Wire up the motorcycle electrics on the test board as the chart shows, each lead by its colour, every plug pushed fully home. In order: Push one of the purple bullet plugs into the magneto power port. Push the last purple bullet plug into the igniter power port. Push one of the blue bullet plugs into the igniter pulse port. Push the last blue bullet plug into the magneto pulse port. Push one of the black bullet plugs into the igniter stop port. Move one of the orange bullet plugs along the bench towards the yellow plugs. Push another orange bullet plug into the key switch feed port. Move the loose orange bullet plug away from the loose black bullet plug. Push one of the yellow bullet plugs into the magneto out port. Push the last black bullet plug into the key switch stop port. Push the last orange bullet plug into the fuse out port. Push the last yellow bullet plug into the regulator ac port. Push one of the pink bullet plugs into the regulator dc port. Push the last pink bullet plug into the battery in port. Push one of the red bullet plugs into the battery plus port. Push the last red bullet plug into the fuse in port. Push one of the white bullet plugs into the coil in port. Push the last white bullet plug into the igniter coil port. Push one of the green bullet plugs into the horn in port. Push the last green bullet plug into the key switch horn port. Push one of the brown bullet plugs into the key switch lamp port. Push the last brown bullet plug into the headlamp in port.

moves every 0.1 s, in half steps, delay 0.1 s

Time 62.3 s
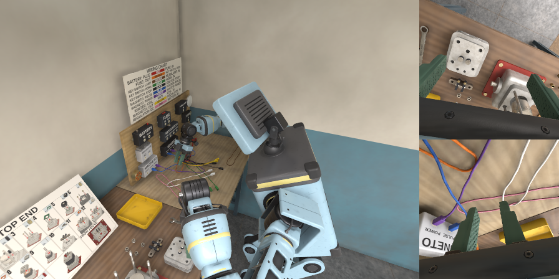C531 R462693501471589465577500437029e548644555 L497660358500600500479500402110e525634292

R560496512500436500500e518506512
R560492512500436500500e513504508
R561494514500436500500e509502506
R558496514500438500500e512500506
R559496515500438500500
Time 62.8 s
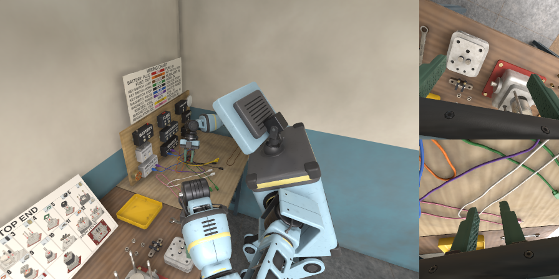C531 R479692505496589455600500492029e553645558 L497660358500600500479500402110e525634292

R560496517500436500500
R560500517500436500500
R557504516500436500500
R557508516500436500500e504498502
R557514516500438500500e508498504
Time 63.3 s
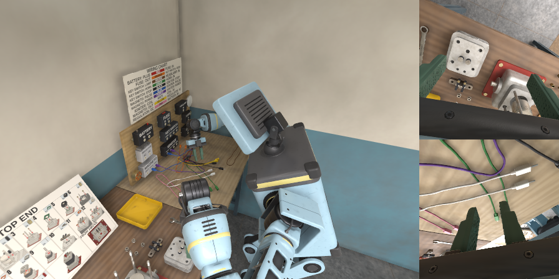C531 R495691509522589460587501549029e555646559 L497660358500600500479500402110e525634292

R557520516500438500500e508504504
R557524516502438499500e504508502
R556522517502438499500e508504504
R556522517500438500500
R553522517500440500500
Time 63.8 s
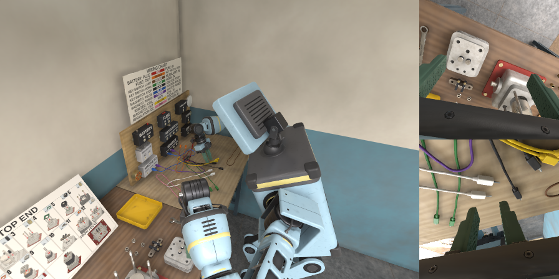C531 R511697513540589480545500589029e557647560 L497660358500600500479500402110e525634292

R547520516499444498500
R535516512499456498500
R523510509500472500500
R512506504500486500500
R503502501500496500500
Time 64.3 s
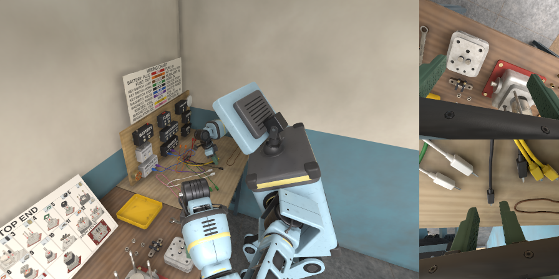C531 R522701517545589499501500600029e560649562 L497660358500600500479500402110e525634292

R500500500
hold
R502502499
R512516499500500493500
R523532501500500486497
R527542501500500483500
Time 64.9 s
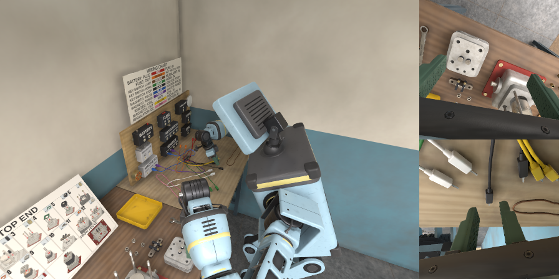C531 R523703517547588500499500600029e560649562 L497660358500600500479500402110e525634292

R527546501501500484500e498516497
R518540502500500490500e498510497
R510528500499500496500
R504514499
hold
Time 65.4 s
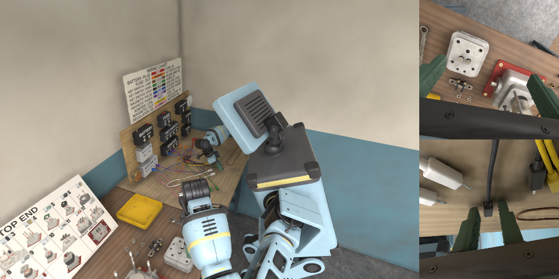C531 R529713517557582500499500600026e560653561 L497660358500600500479500402110e525634292

R500504500500500500474
hold
hold
hold
hold
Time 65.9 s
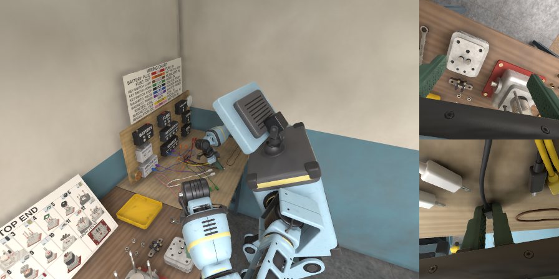C531 R529714517557582501499500600011e560654561 L497660358500600500479500402110e525634292

hold
R501478497
R499452498500504500500e505472507
R497424502500518500500e512452511
R494408502500532500500e521454512
R488400504500548500500e529462514
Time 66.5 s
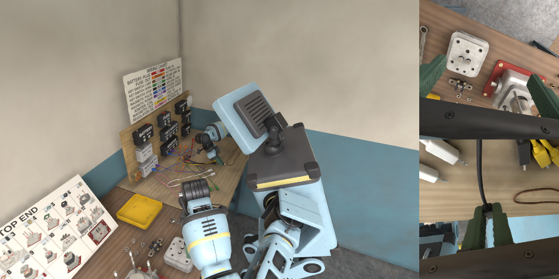C531 R529701517557582495508500600011e561648562 L497660358500600500479500402110e525634292

R486400505499558498500e531466513
R483398504499562498500
R482398505500562500500
R480400506502560499500
R480404506499562498500
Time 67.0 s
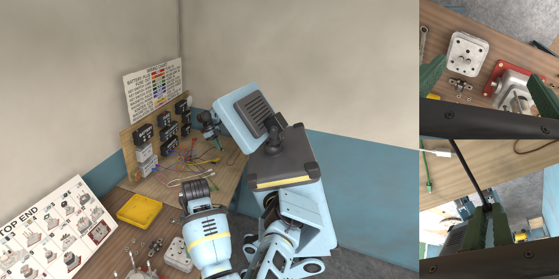C531 R524674519546582466559500580011e570639565 L497660358500600500479500402110e525634292

R476418507499562498500
R471434510500562500500e523480506
R463458513500562500500e524486503
R457478515500562500500e524494503
R452498519500562500500e523504506
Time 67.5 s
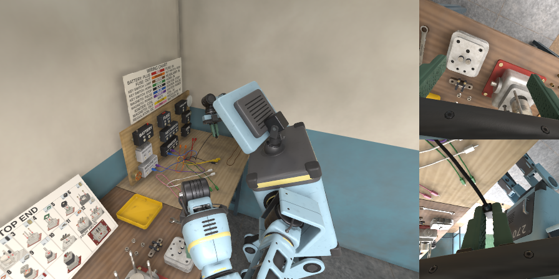C531 R516656522519582446594500534011e577634567 L497660358500600500479500402110e526633292

R449504521500562500500
R450508522500562500500
R451510524500562500500
R451510524500562500500
R449510525500562500500
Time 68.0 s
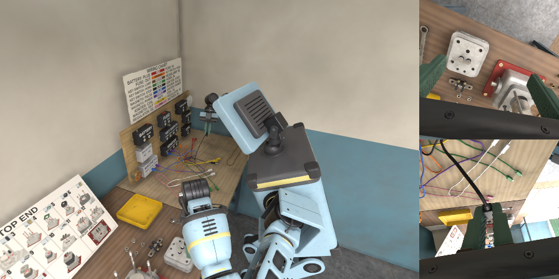C531 R502657528486582444597500476011e583635568 L497660358500600500479500402110e525634292

R449510525500562500500
R450508527500562500500
R452508529500562500500
R452510529500562500500
R453514530502562499500e496494501
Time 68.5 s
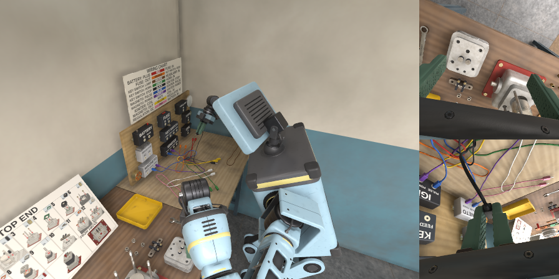C531 R489659536458582461567499426011e585636569 L497660358500600500479500402110e525634292

R451520531502562499500e489492498
R446538535500564500500e480498499
R443562537500562500500e473504497
R443578534500556500500
R445588533500552500500
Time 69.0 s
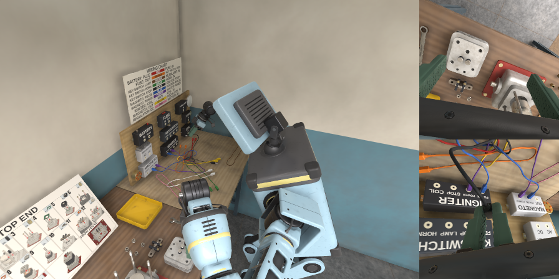C531 R474670545444582491516500401011e581636568 L497660358500600500479500402110e525634292

R448596534500546500500
R449596532500542500500
R453592530500540500500e441520482
R458586527500538500500e442518479
R468566520500530500500
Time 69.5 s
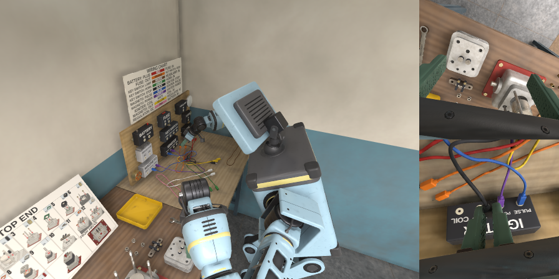C531 R461695553445582514475500403011e568641565 L497660358500600500479500402110e525634292

R479546515500520500500
R488524508502510499500
hold
hold
R503500501
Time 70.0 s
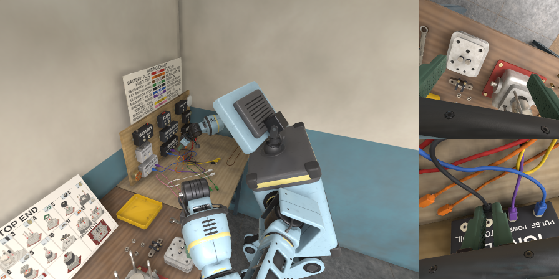C531 R457704556447582521463500407011e560644562 L497660358500600500479500402110e525634292

R501500502499500503500
R499500506502500506500
R497500509503500508500
R496500512504500509500
R496500512504500509500
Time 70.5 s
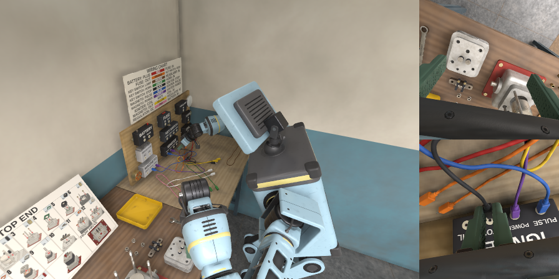C531 R456704557443579522463500407011e561644562 L497660358500600500479500402110e525634292

R492502510
R487504509
R483506507
R483506507
R486502507
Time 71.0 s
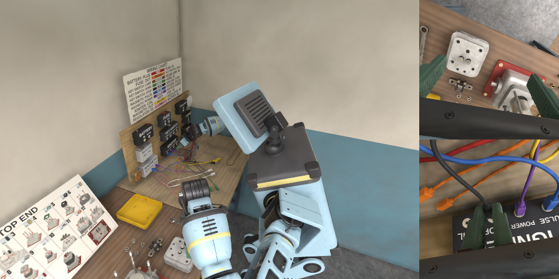C531 R453705560441577523463500407011e561646562 L497660358500600500479500402110e525634292

R487500506
R491500504
hold
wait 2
R491500504
R485500506499502503500
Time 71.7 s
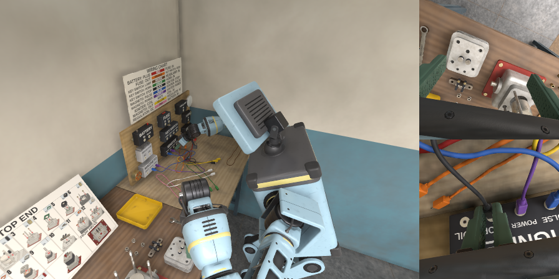C531 R451705561441577523463500407011e558646561 L497660358500600500479500402110e525634292

R480500509501500504500
R478500510
R481500508502500503500
hold
hold
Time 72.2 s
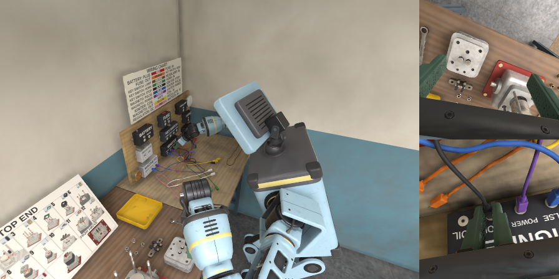C531 R450705561441578523463500407011e557646560 L497660357500600500479500402110e525634292

R489500505
R497500502501500502500
R501500502
R506500498
R506500498500500500500
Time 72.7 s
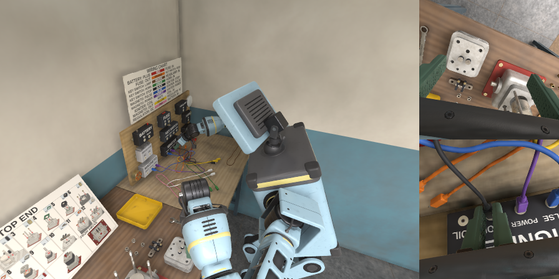C531 R450705561441577524463500407011e557646560 L496660358500600500479500402110e525634292

R505500497499500498515
hold
hold
R501498502
R501498502e501490502
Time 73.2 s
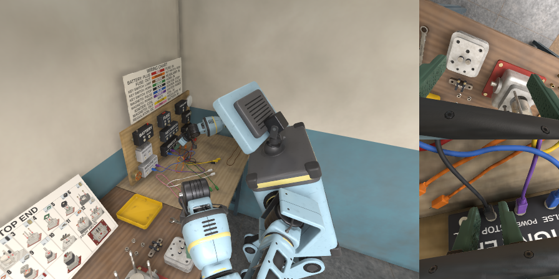C531 R451705561441577523463500407026e558646561 L497660358500600500479500402110e525634292

R506486498498500494500
R513476494494500487500
R513472494493500483500
R514478495494500480500
R511482495494500480500
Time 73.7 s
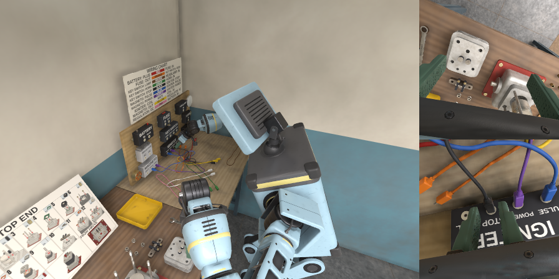C531 R453701560448583521463500407026e557643560 L497660358500600500479500402110e525634292

R511486495492500481503
R509490496493500483500
R506492498495500486500
R503496498
hold
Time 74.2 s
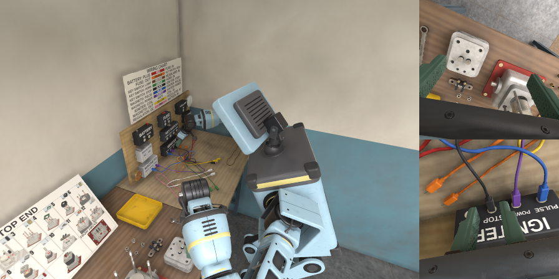C531 R455697559462591515463500407029e553640558 L497660358500600500479500402110e525634292

hold
hold
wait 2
R508494504502504506504
R518488509504506512507
R521492517507510517500
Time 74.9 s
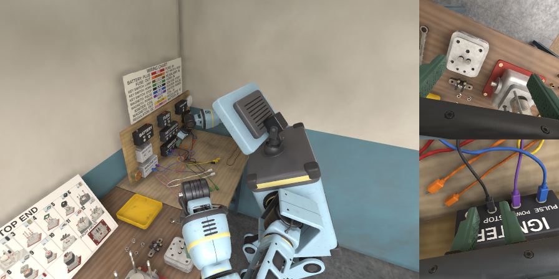C531 R456696559461591516462500408031e554640559 L496660358500600500479500402110e525634292

R520502525510514518500
R514518531510516518500
R512528538510518518500
R507532539510520518500
R504532538510518518500e513512505
